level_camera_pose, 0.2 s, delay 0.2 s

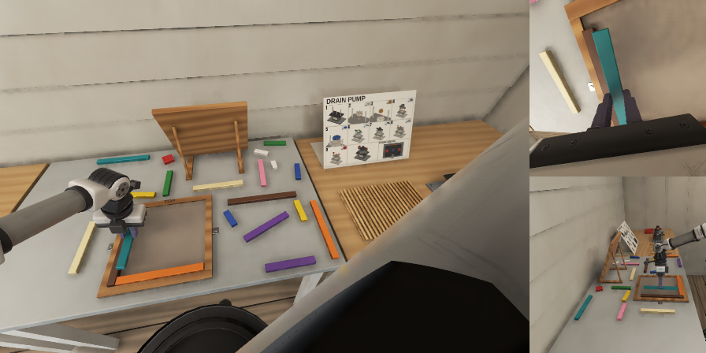R -412 590 315, -23 97 -4, 96 23 16, 21. Base. Camera 658, 0 73 68, 100 0 0
R397647329477597496596523516021 B500500500

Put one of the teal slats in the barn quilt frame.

R397649329477597496596523516012
